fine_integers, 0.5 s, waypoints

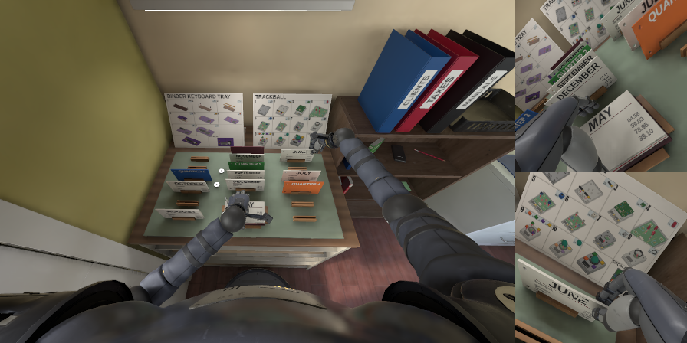R 696 -267 86, 0 18 -98, 100 -1 0, 0, tips 15 40 124, 21 54 126, 4 55 125, -12 48 122, -27 50 109. L 405 55 38, 1 2 -100, -100 5 -1, 96, tips 15 19 120, 21 -113 120, 4 -113 122, -13 -114 118, -28 -110 98. Base. Head 0 54. Camera 123 0 716, 58 0 -81, 0 -100 0
69627,-26693,8610,-21401,-21159,-1905,0,1490,3998,12437,2127,5383,12609,403,5520,12503,-1247,4839,12197,-2740,4990,10945,40488,5459,3841,-21506,22618,156,9600,1536,1860,11969,2128,-11308,11998,391,-11349,12157,-1257,-11394,11757,-2797,-11038,9781,0,0,0,13,9494

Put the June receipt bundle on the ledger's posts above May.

69602,-26680,13544,-21396,-21163,-1901,0,1689,5532,11870,2004,4316,12236,457,5110,12325,-1247,4829,12197,-2744,4980,10944,40546,5360,8799,-21540,22545,103,9600,1539,1887,11956,2120,-11228,12048,398,-11370,12152,-1247,-11391,11734,-2791,-11056,9767,-1,-1,-1,16,9492
